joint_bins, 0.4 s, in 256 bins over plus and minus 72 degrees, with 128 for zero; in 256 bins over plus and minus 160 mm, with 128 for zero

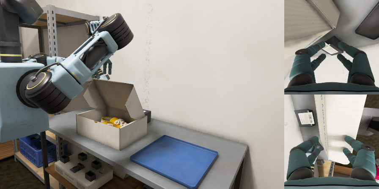R joints 133 15 -98 88 121 -91 -115, 433 2 328, 19 2 -98, -98 -10 -19, 63, tips 19 -40 131, 19 40 131, -19 39 131, -19 -40 131. L joints 104 42 -100 88 109 -61 -83, 580 109 176, 24 -44 -87, 61 76 -21, 30, tips 19 23 131, 19 -23 131, -19 -23 131, -19 23 131. Torso joints 607. Base. Camera -147 -751 426, 75 62 -21, 64 -76 3

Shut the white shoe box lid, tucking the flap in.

128 128 128 130 128 129 130 151 128 128 128 128 128 128 128 128 128 128 128 128 113 104 134 98 134 129 100 68 128 128 128 128 128 128 128 128 128 128 128 128 128 128 128 128
